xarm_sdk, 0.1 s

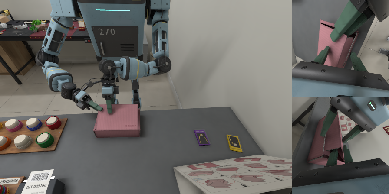R 488 -82 857, 53 83 -20, 31 2 95, 19. L 476 -32 853, 43 -1 -90, -90 0 -43, 68. Base. Camera 941 86 1374, -71 9 -69, 10 99 3
right.set_servo_cartesian([488.5, -81.6, 857.1, 101.7, -14.3, 144.4])
right.set_gripper_position(148)
left.set_servo_cartesian([475.8, -32.2, 853.1, -154.6, -0.4, -90.4])
left.set_gripper_position(524)
base.move(0.0, 0.0, 0.0)

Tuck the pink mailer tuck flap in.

right.set_servo_cartesian([478.1, -112.8, 866.6, 104.1, -15.8, 141.9])
right.set_gripper_position(209)
left.set_servo_cartesian([475.5, -32.5, 851.8, -154.7, -0.1, -90.4])
left.set_gripper_position(526)
base.move(-0.1, 0.0, 0.0)
